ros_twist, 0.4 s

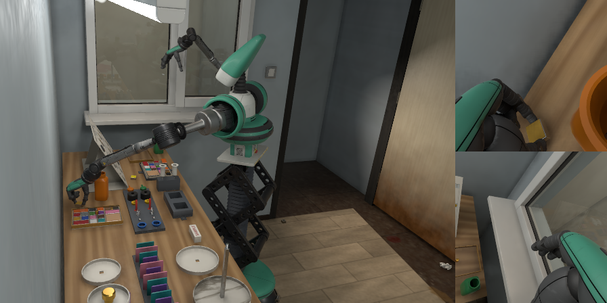R 499 -201 522, 0 0 -100, 100 -1 0, 96, tips 15 -12 123, 21 106 124, 4 106 125, -12 107 121, -28 104 102. L 552 560 21, -1 0 -100, -98 -21 1, 14, tips 15 -24 124, 16 -62 126, 7 -44 67, -10 -40 59, -21 -40 54. Base. Camera -533 1856 933, 28 -89 -36, -94 -34 9

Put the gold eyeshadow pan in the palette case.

right_twist: {linear: {x: 0.000, y: 0.000, z: 0.000}, angular: {x: 0.00, y: 0.00, z: 0.00}}
right_gripper: {position: 0.096}
right_thumb: {thumb_x: 0.000, thumb_y: 0.000, thumb_z: 0.000}
right_index: {index_x: 0.000, index_y: 0.000, index_z: 0.000}
right_middle: {middle_x: 0.000, middle_y: 0.000, middle_z: 0.000}
right_ring: {ring_x: 0.000, ring_y: 0.000, ring_z: 0.000}
right_little: {little_x: 0.000, little_y: 0.000, little_z: 0.000}
left_twist: {linear: {x: -0.009, y: -0.021, z: 0.170}, angular: {x: -0.02, y: 0.05, z: -0.19}}
left_gripper: {position: 0.000}
left_thumb: {thumb_x: 0.000, thumb_y: 0.000, thumb_z: 0.000}
left_index: {index_x: 0.000, index_y: 0.000, index_z: 0.000}
left_middle: {middle_x: 0.000, middle_y: 0.000, middle_z: -0.008}
left_ring: {ring_x: 0.000, ring_y: -0.002, ring_z: -0.004}
left_little: {little_x: -0.001, little_y: -0.003, little_z: -0.006}
cmd_vel: {linear: {x: 0.000, y: 0.000}, angular: {z: 0.000}}
